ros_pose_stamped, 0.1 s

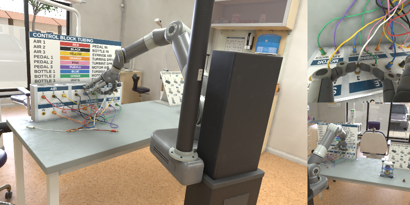R 771 216 980, 36 29 -89, -31 93 18, 5, tips 0 -17 157, 30 126 156, 0 11 161, -30 119 162. Base. Camera -573 540 1283, 87 -44 -24, -43 -90 10
pose: {position: {x: 0.7715, y: 0.2161, z: 0.9795}, orientation: {x: -0.134, y: 0.962, z: 0.121, w: 0.207}}
gripper: {position: 0.0050}
thumb: {thumb_x: 0.0000, thumb_y: -0.0174, thumb_z: 0.1573}
index: {index_x: 0.0303, index_y: 0.1260, index_z: 0.1555}
middle: {middle_x: 0.0000, middle_y: 0.0109, middle_z: 0.1608}
ring: {ring_x: -0.0303, ring_y: 0.1193, ring_z: 0.1618}
base: {forward: 0.0000, left: 0.0000, turn_left: 0.000}

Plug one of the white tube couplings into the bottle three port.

pose: {position: {x: 0.7741, y: 0.2172, z: 0.9794}, orientation: {x: -0.133, y: 0.962, z: 0.121, w: 0.207}}
gripper: {position: 0.0000}
thumb: {thumb_x: 0.0000, thumb_y: -0.0027, thumb_z: 0.1479}
index: {index_x: 0.0303, index_y: 0.1267, index_z: 0.1557}
middle: {middle_x: 0.0000, middle_y: -0.0142, middle_z: 0.1430}
ring: {ring_x: -0.0303, ring_y: 0.1243, ring_z: 0.1569}
base: {forward: 0.0003, left: 0.0000, turn_left: 0.000}
